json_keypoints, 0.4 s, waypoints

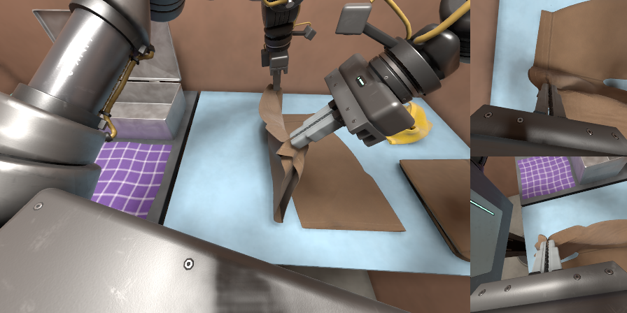R 333 -25 1138, -14 54 -83, 97 25 0, 3. L 652 44 1032, 11 -15 -98, -97 -25 -7, 4. Base. Head 17 54. Camera 120 22 1350, 56 17 -81, 30 -96 0
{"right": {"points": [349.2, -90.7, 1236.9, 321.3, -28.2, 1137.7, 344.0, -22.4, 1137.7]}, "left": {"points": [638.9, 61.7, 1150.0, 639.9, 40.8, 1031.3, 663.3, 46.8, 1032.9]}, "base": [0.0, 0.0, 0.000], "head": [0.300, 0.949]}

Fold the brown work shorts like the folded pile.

{"right": {"points": [363.8, -146.1, 1239.7, 336.1, -80.9, 1142.3, 356.8, -75.6, 1142.3]}, "left": {"points": [647.2, 26.0, 1153.8, 649.7, 9.3, 1034.5, 671.1, 14.8, 1036.2]}, "base": [0.0, 0.0, -0.001], "head": [0.301, 0.949]}
